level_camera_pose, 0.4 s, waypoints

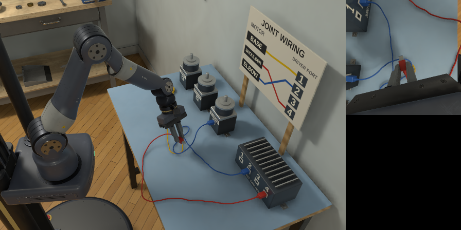R 30 958 869, 30 89 -34, -73 -1 -68, 17. Base. Camera 1040, 0 69 72, 100 -1 0
R508740467530589466427499432017 B500500500

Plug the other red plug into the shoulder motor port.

R507741496543589489474500403000
